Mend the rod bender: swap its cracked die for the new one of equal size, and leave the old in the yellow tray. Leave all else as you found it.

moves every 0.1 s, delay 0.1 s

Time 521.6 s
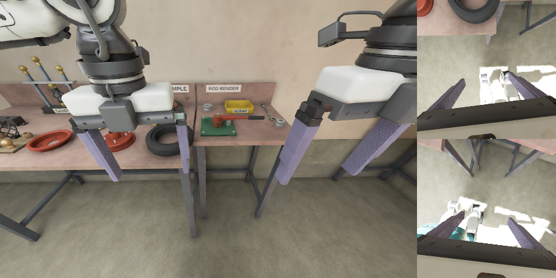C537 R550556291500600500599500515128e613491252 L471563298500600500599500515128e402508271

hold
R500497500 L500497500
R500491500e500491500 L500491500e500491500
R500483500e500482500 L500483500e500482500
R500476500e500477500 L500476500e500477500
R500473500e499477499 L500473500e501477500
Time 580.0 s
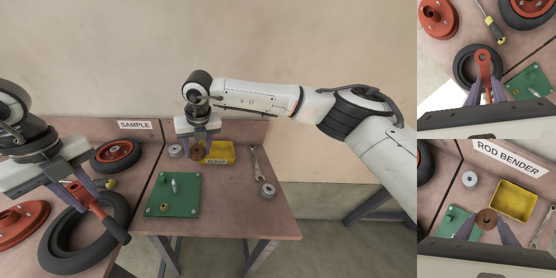C537 R493595350493597524597500525059e569535308 L424591297500600500553500585024e371530244

R531509540
R529511537
R525511532
R518510523
R511508514501500500500
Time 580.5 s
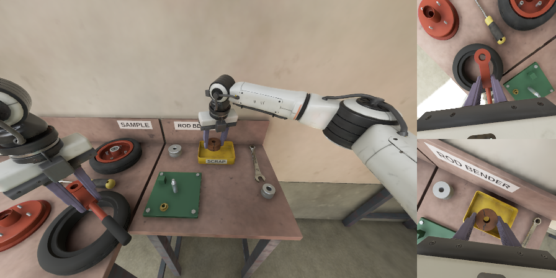C537 R508602369493597524597500525059e573540308 L424591297500600500553500585024e371530244

R505505505
R501501501
hold
hold
R500498499
hold
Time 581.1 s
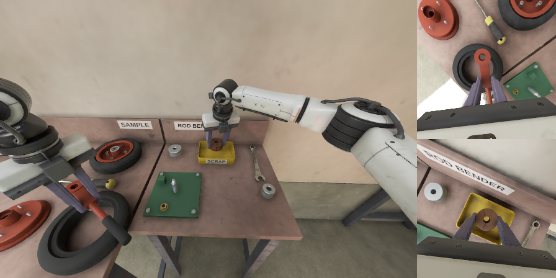C537 R509604370494597525597500525059e573541308 L424591297500600500553500585024e371530244

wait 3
R500497498
hold
R501497499
hold
hold
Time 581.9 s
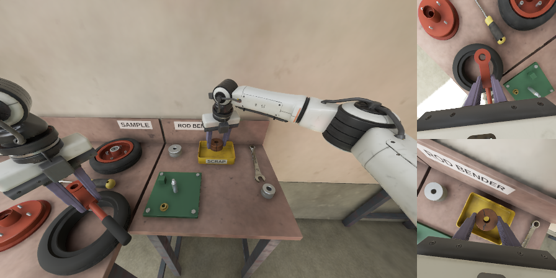C537 R509604370494597525597500525059e573541308 L424591297500600500553500585024e371530244

R500503500
R500509501
R500515501
R500517500
R500515499
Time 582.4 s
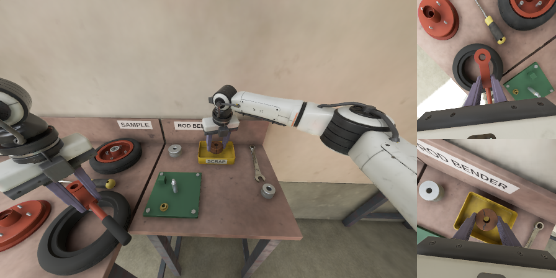C537 R509611371494597525597500525059e573544308 L424591297500600500553500585024e371530244

R500511499
R500505500
R500503500500500500513
R500501499
hold
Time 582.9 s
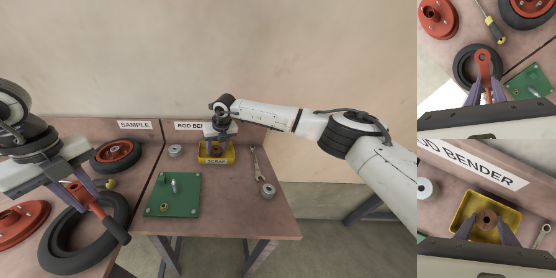C537 R508615371493597525597500525072e573546309 L424591297500600500553500585024e371530245

hold
hold
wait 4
R501501500
hold
hold
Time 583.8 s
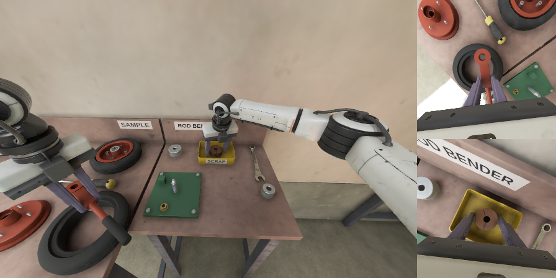C537 R509615371494597525597500525072e573546308 L424591297500600500553500585024e371530244

hold
R500491500
R499481500
R497475500501499500500
R491475500501498500500
R478479501502495501500
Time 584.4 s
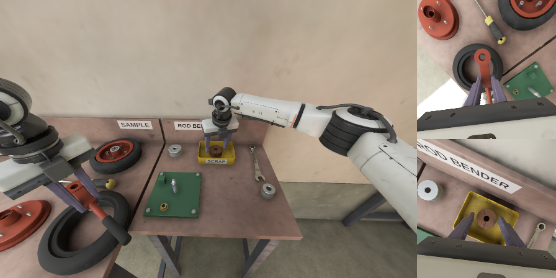C537 R508607371493596525596500526072e572542309 L424591297500600500553500585024e371530245

R463483502504492502510
R452489502505490502500
R447494503505489502500
R446499503505489502500
R447502502506489503500
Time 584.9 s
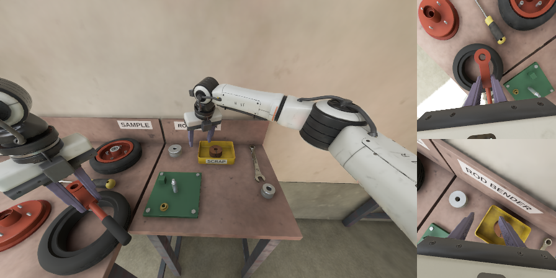C537 R485601372486594530591500542080e554541309 L424591297500600500553500585024e371530245

R450505502506489503500
R455508502505491503500
R468509501503494502500
R481509501502496501500
R492507501501498501500
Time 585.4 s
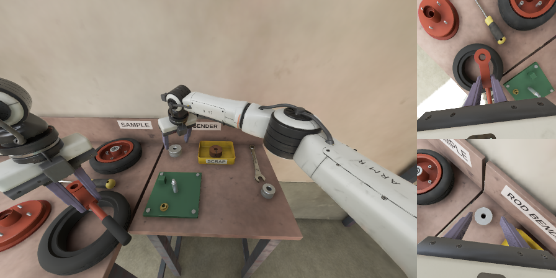C537 R461605373477591534582500557082e538544306 L424591297500600500553500585024e371530245

R498504500
hold
hold
hold
hold
hold
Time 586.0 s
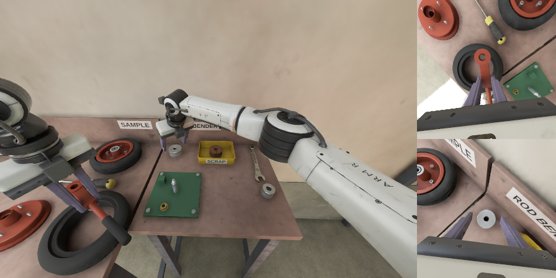C537 R461606373476591534582500557082e538545306 L424591297500600500553500585024e371530244

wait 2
R501504500
R501510501
R501515500
R500516500
R500515500
R500511500
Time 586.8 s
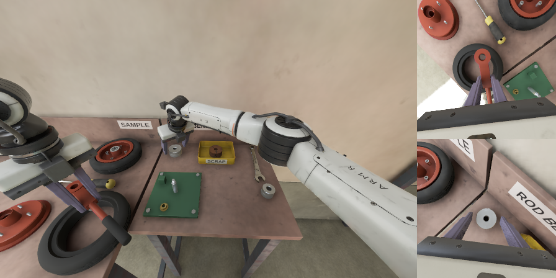C537 R461613374476591534582500557082e537549306 L424591297500600500553500585024e371530244

R500506499
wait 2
R500499500500500500460
R500499500500500500460
R500499499500500500460
hold
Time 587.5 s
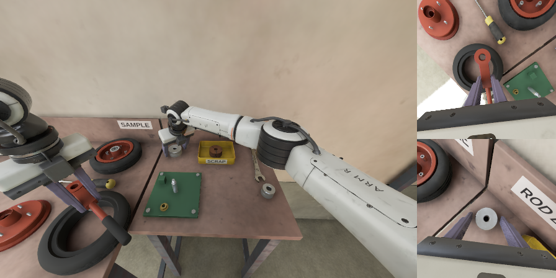C537 R461615374476591534582500557082e537549306 L424591297500600500553500585024e371530244

R501500500500500500460
R501500500500500500490
R501500500500500500490
R500500500500500500490
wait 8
R500497499
R500492497
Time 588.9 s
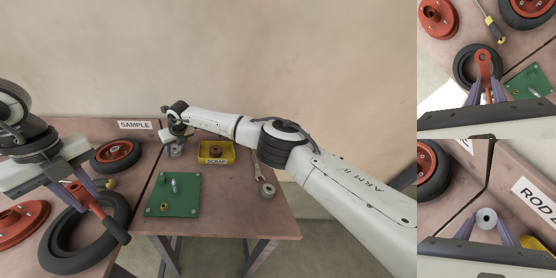C537 R461615373476591534582500557059e537549306 L424591297500600500553500585024e371530244

R502488491
R503484483501500501500
R506479472
R508476464
R509475458
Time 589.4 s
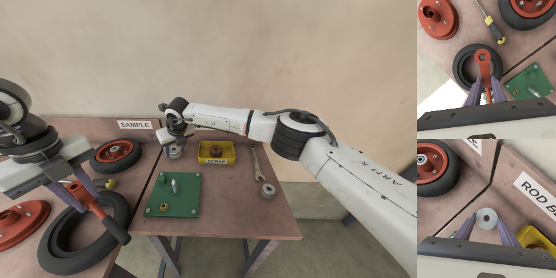C537 R464606359476591535582500557059e549544308 L424591297500600500553500585024e371530244

R509476455
R509476455
R509477455
R509478454
R509480454
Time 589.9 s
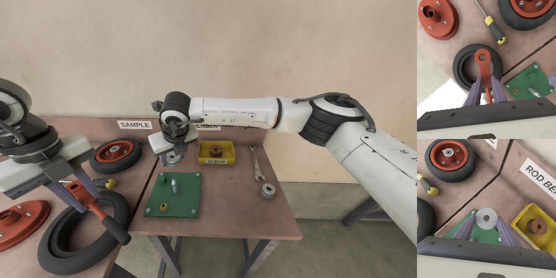C537 R468595335476591535582500557059e559536309 L424591297500600500553500585024e371530244

R509485457
R508491463
R505500475
R502505486
R501505494
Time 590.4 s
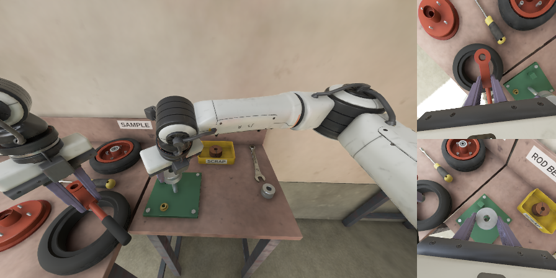C537 R471594321476591535582500557059e562534309 L424591297500600500553500585024e371530244

R500502498
hold
hold
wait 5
R501502499
R501508500
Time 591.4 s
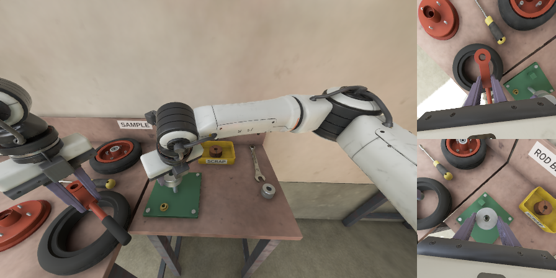C537 R471596321476591534582500557059e562534309 L424591297500600500553500585024e371530244

R500511500
R500511499
R500514499
R501516499
R501510499
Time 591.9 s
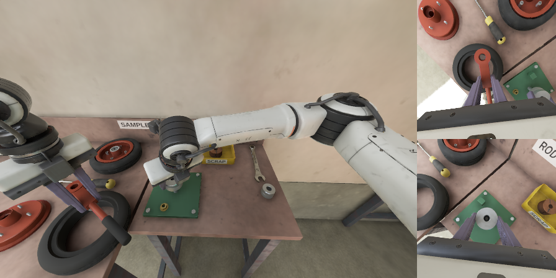C537 R471603321476591534582500557059e562539309 L424591297500600500553500585024e371530244

hold
R500498499
hold
R501500499
R501508499
R500516499
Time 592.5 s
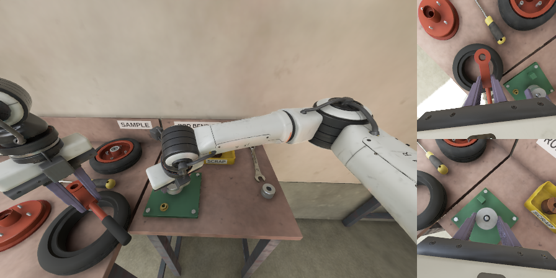C537 R471606321476591534582500557059e562540309 L424591297500600500553500585024e371530244

R500514499
R500508499500500500517
hold
hold
hold
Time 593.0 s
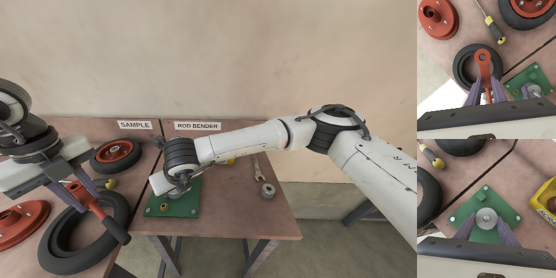C537 R471612321476591534582500557059e561543309 L424591297500600500553500585024e371530244

R501500499
hold
hold
hold
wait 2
R500491500
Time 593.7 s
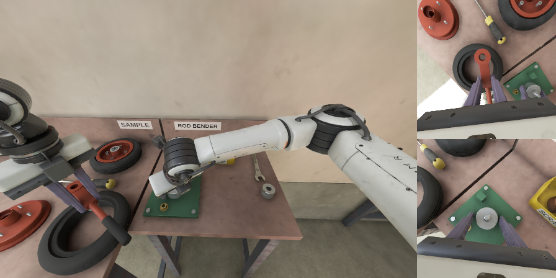C537 R471612321476591534582500557076e561543309 L424591297500600500553500585024e371530244

R501481500
R502472500
R505467502500501500500 L502497500
R515465506498504499500 L508495503500498500500
R526467512496506498460 L516494506500496500500
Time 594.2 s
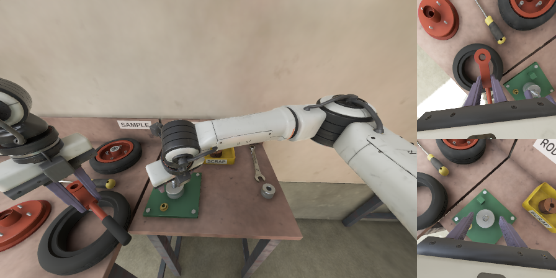C537 R473599321477591535583500556076e564535309 L425591297500600500552500585024e372530246

R538475517495509497460 L528493510501494500500
R546485520494511496460 L538492513501492500500e522485531
R549494521493512496460 L545491516500490500500e528484536
R550500522493512497476 L547491518500489500500e532486537
R550505522493512497500 L548493518501489500500e535488535
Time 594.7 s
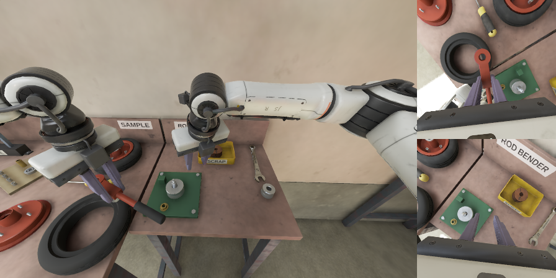C537 R495590331488595527592500539036e580532306 L443588304500600499539501592024e384523263

R549509521493512497500 L548494517501489500500e537489532
R548512520493513497500 L548496517501489499500e539492530
R548514520493512498500 L548497518501490499500e541492527
R547516520493512498500 L548501518500490500500e543495525
R547517520493512498500 L547505517500489500500e543498522
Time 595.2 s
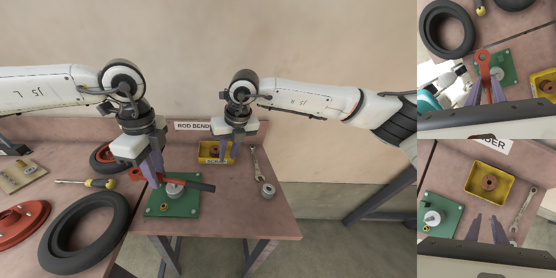C537 R522596343497599516598501517029e594536302 L470588314500600500519500598024e407519279

R546518520493511499500 L541512515501490500500
R544519519494511500500 L534516513501492499500
R541521518494511499500 L521516508
R536520516495509499500 L508514503501498500500
R525517511496506500500 L501508501
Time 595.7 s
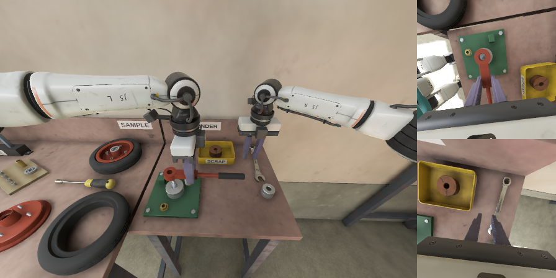C537 R546607353500600502600500496029e599542299 L488596320500600500504500600024e421523286

R516512507498504500500 L500502499500500500500
R507506503
R502501501 L499498500
hold
hold
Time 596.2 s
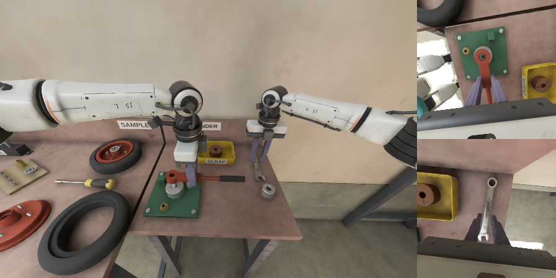C537 R552611356500600499600500491029e600543299 L488599320500600500504500600024e421524286

L500502500
L500507500
L500510499
L500510499
L500511499
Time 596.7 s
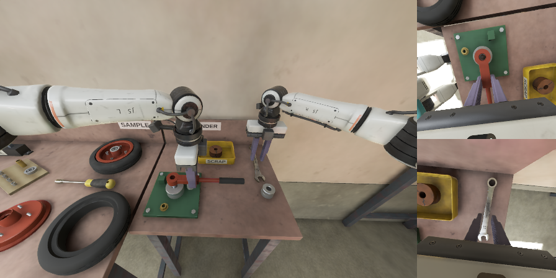C537 R552611356500600500600500491029e600543299 L488603320500600500504500600024e421526287

L500511500
L500505500
hold
L500497500
hold
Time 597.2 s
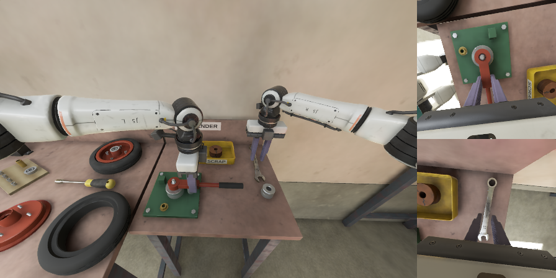C537 R552611356500600500600500491029e600543299 L488607320500600500504500600024e421528287

L500500500500500500517
L500501500
L500500500
hold
hold
hold
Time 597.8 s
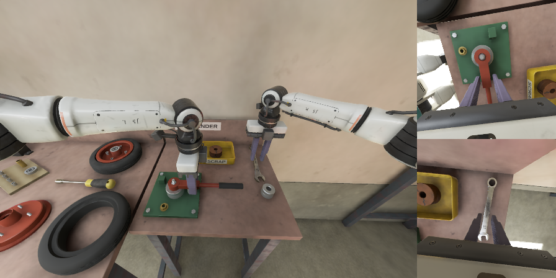C537 R552611356500600500600500491029e600543299 L488608320500600500504500600041e421528288

hold
hold
L500492499
L499483499500499500500
L496476498500493500500
L492474495500485500485
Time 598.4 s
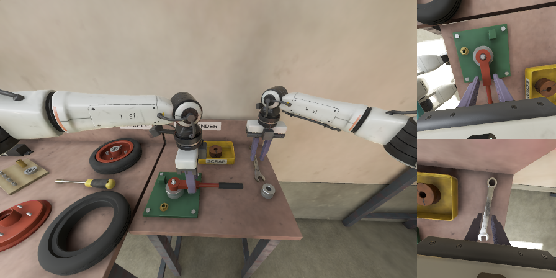C537 R552611356500600500600500491029e600543299 L487600320500600500496500600041e420525287

L487479492500476500500
L482486489500469500500e484484489
L480493488499465500500
L480498488499464500500
L481503488500464500500
